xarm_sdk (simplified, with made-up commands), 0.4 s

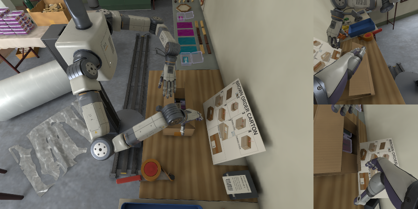R 561 -349 990, 25 -22 -94, 62 78 -2, 96, tips 15 -19 119, 21 100 126, 4 102 125, -12 102 122, -28 100 105. L 416 -80 1004, -33 -2 -94, -15 99 3, 29, tips 55 -104 74, 26 -143 97, 5 -153 101, -17 -145 98, -40 -123 85. Base. Camera 428 -713 1719, -5 56 -82, 100 2 -5
right.set_servo_cartesian([561.3, -348.7, 990.0, -179.0, 19.3, 141.8])
right.set_gripper_position(850)
right.move_thumb(15.0, -18.7, 119.5)
right.move_index(21.3, 99.9, 125.5)
right.move_middle(3.7, 101.7, 124.8)
right.move_ring(-12.4, 102.3, 121.6)
right.move_little(-27.8, 100.0, 104.6)
left.set_servo_cartesian([416.2, -80.0, 1004.0, 178.0, -19.1, -170.9])
left.set_gripper_position(261)
left.move_thumb(55.1, -103.9, 74.0)
left.move_index(26.5, -143.3, 96.6)
left.move_middle(4.5, -153.4, 101.4)
left.move_ring(-17.5, -145.2, 97.6)
left.move_little(-39.7, -122.7, 85.5)
base.move(0.0, 0.0, 0.0)

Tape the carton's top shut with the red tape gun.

right.set_servo_cartesian([515.8, -401.9, 963.6, -178.8, 11.9, 113.7])
right.set_gripper_position(643)
right.move_thumb(14.8, -2.8, 124.5)
right.move_index(21.3, 81.5, 125.5)
right.move_middle(3.7, 82.1, 125.0)
right.move_ring(-12.4, 83.1, 121.5)
right.move_little(-27.3, 81.6, 109.1)
left.set_servo_cartesian([450.5, -117.4, 980.8, 186.9, -3.8, -152.2])
left.move_thumb(55.5, -104.0, 73.6)
left.move_index(26.5, -143.4, 96.6)
left.move_middle(4.5, -153.4, 102.4)
left.move_ring(-17.6, -146.5, 95.9)
left.move_little(-39.6, -122.8, 85.4)
